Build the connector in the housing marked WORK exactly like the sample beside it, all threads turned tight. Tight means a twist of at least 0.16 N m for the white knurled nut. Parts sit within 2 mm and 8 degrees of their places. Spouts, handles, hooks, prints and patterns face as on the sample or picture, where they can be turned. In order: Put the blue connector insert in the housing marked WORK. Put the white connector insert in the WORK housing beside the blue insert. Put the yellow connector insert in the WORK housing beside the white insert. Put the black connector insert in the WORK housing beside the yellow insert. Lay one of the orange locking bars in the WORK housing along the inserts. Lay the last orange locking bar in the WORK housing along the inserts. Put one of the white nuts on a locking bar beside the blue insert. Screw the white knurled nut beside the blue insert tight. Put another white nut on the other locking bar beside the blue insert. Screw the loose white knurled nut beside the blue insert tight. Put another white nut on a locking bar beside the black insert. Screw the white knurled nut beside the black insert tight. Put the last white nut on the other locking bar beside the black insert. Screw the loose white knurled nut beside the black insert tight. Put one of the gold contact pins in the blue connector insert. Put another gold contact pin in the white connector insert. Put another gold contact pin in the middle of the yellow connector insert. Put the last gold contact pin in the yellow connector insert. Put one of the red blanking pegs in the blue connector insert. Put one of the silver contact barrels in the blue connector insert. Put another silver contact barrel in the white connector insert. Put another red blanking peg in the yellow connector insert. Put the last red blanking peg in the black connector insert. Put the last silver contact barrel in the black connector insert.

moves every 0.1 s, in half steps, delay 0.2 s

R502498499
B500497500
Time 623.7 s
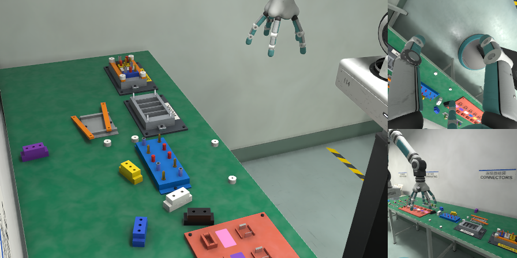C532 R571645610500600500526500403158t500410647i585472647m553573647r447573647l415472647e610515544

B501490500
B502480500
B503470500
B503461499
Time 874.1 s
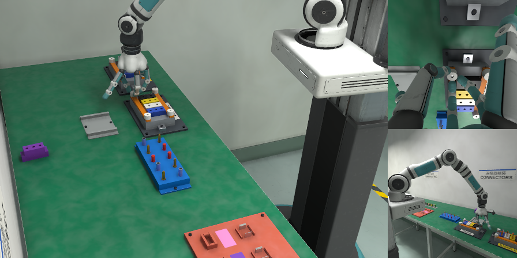C532 R453704635500600500584500446021t500482647i612463630m511515647r489515647l389464631e522569615

R503498500500584500500t500507496i498501502m497496497r503495497l500500499
R503498500500596500500t500511493i495502505m494493494r505492494l503501503
R503498500500602500500t500511493i493503506l506502505
R502498499500604500500t500511494i493502506m494492495r506491494l506502505
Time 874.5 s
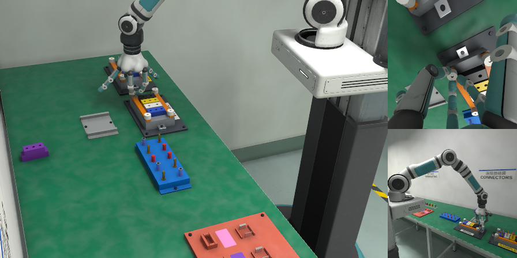C532 R453704634500600500544500410018t500483647i612464630m510514647r490514647l391464633e522569615

R502498499500604500500i494502505l506502504
R503498500500604500500i494502505r505491495l505502504
R503498500500604500500
R503498500500604500500l505501503
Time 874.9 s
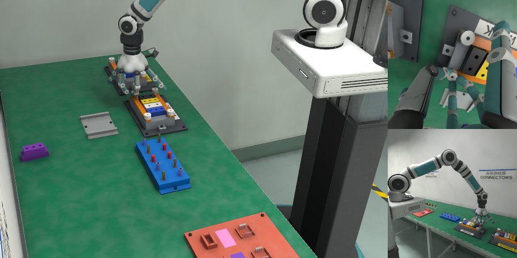C532 R453704634500600500467500405017t500484646i604466637m510513646r490514646l398467638e522569615

R503498500500604500500l501500501
R503498500498602501500
R503498500498602501500l501501501
R503498500500604500500i499500500l501501501
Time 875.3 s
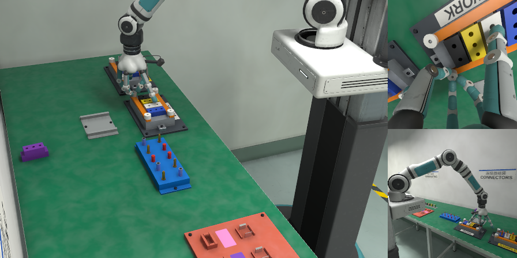C532 R453704634500600500410500457017t500484646i601468640m510514646r490514647l401468641e522569615

R502498499500604500500l500501500
R502498499500604500500
R503496500500604500500i496501502r505490495l499499499
R503498500500604500500i494502503
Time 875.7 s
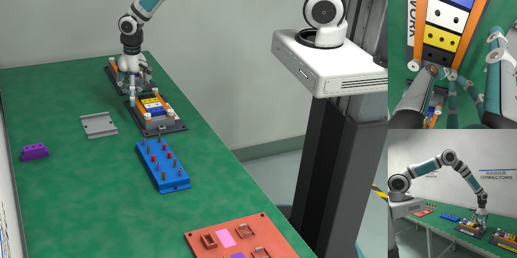C532 R453704634500600500406500533017t500484646i599468640m510514646r490514647l402469641e522569615

R503498500498604501500
R503498500498604501500i494502503
R503498500500602500500i495502503
R502498499500602500500
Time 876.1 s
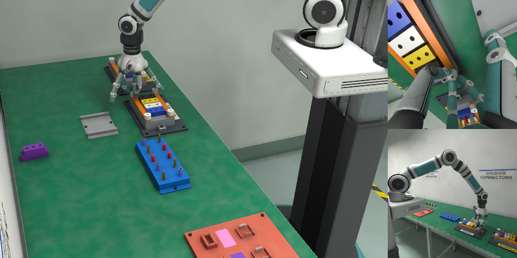C532 R453704635500600500458500591017t500484646i594470643m510513646r491514647l404468642e522569615

R502498499500604500500
R503498500500604500500
R503498500500604500500
R503498500500604500500
